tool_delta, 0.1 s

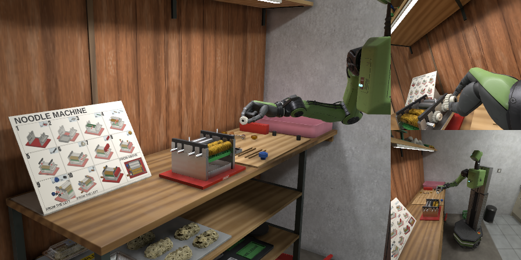R 202 287 1488, -68 47 -56, -73 -40 55, 6, tips 16 31 124, 17 61 125, 7 45 63, -10 43 55. Base. Camera 469, 0 22 98, 100 0 0

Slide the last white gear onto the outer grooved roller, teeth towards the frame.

R500500500500500500494t502516495i502485494r500500500 B500500524
